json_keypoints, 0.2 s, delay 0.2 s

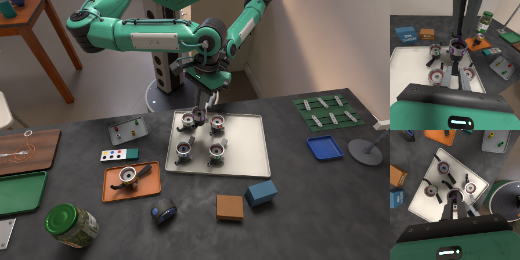R 600 -493 181, -1 -14 -99, -99 14 -1, 11. L 574 -427 117, 31 -82 -49, -93 -36 0, 17. Camera 902 -853 655, -41 46 -79, 74 67 0
{"right": {"points": [601.3, -475.9, 299.4, 614.8, -495.1, 180.7, 584.5, -491.0, 180.5]}, "left": {"points": [536.0, -329.0, 175.3, 556.2, -433.6, 116.9, 591.1, -420.3, 117.0]}}

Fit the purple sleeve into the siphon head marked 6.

{"right": {"points": [603.0, -475.5, 289.3, 610.0, -493.4, 170.4, 589.9, -490.7, 170.5]}, "left": {"points": [535.9, -328.7, 175.0, 564.2, -430.4, 117.1, 583.2, -423.1, 117.1]}}
